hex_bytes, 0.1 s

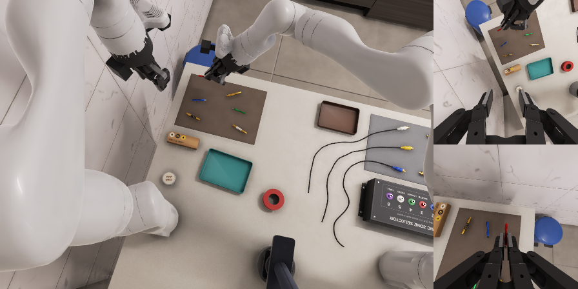R -18 810 483, -55 83 6, 12 1 99, 5. L -144 587 341, 10 99 4, 79 -6 -60, 45. Camera 903, 0 95 30, 100 0 0

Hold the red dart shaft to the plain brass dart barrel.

7797E57348468797C9FFA8C089E84F7D9856966C77
